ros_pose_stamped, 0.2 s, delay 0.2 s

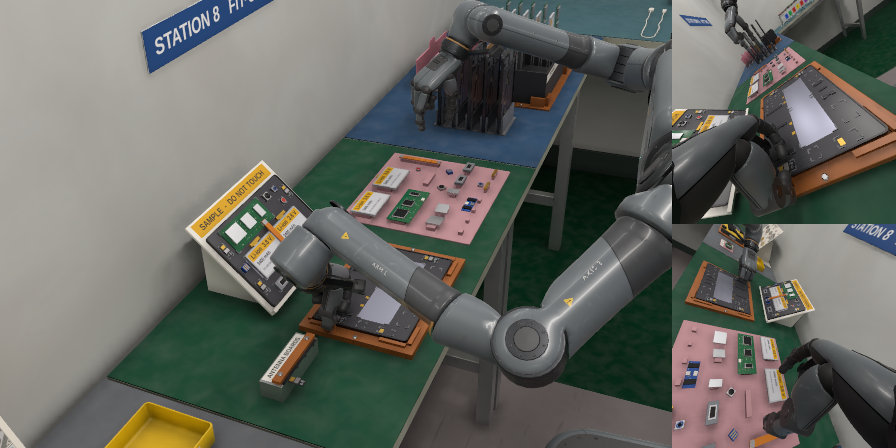R 546 -308 146, 0 0 -100, 68 74 0, 39, tips 17 8 124, 27 84 125, 6 44 75, -13 40 67. L 581 235 14, 0 -1 -100, -8 100 -1, 7, tips 17 -29 107, 25 -60 108, 6 -43 74, -13 -40 66. Base. Camera 184 1219 869, 31 -79 -53, -94 -34 -5
right_pose: {position: {x: 0.5459, y: -0.3078, z: 0.1459}, orientation: {x: 0.362, y: 0.932, z: 0.000, w: 0.002}}
right_gripper: {position: 0.0394}
right_thumb: {thumb_x: 0.0172, thumb_y: 0.0080, thumb_z: 0.1235}
right_index: {index_x: 0.0269, index_y: 0.0839, index_z: 0.1253}
right_middle: {middle_x: 0.0056, middle_y: 0.0440, middle_z: 0.0751}
right_ring: {ring_x: -0.0131, ring_y: 0.0402, ring_z: 0.0672}
left_pose: {position: {x: 0.5813, y: 0.2349, z: 0.0144}, orientation: {x: 0.041, y: -0.999, z: 0.006, w: 0.000}}
left_gripper: {position: 0.0066}
left_thumb: {thumb_x: 0.0172, thumb_y: -0.0286, thumb_z: 0.1071}
left_index: {index_x: 0.0251, index_y: -0.0599, index_z: 0.1084}
left_middle: {middle_x: 0.0056, middle_y: -0.0435, middle_z: 0.0738}
left_ring: {ring_x: -0.0131, ring_y: -0.0398, ring_z: 0.0655}
base: {forward: 0.0000, left: 0.0000, turn_left: 0.000}

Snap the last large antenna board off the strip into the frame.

right_pose: {position: {x: 0.5458, y: -0.3079, z: 0.1459}, orientation: {x: 0.362, y: 0.932, z: 0.000, w: 0.002}}
right_thumb: {thumb_x: 0.0170, thumb_y: 0.0076, thumb_z: 0.1231}
right_index: {index_x: 0.0269, index_y: 0.0846, index_z: 0.1253}
right_middle: {middle_x: 0.0056, middle_y: 0.0440, middle_z: 0.0755}
right_ring: {ring_x: -0.0131, ring_y: 0.0403, ring_z: 0.0672}
left_pose: {position: {x: 0.5816, y: 0.2591, z: 0.0457}, orientation: {x: 0.038, y: -0.999, z: 0.006, w: 0.000}}
left_gripper: {position: 0.0018}
left_thumb: {thumb_x: 0.0168, thumb_y: -0.0319, thumb_z: 0.1071}
left_index: {index_x: 0.0248, index_y: -0.0613, index_z: 0.1085}
left_middle: {middle_x: 0.0056, middle_y: -0.0434, middle_z: 0.0752}
left_ring: {ring_x: -0.0132, ring_y: -0.0405, ring_z: 0.0664}
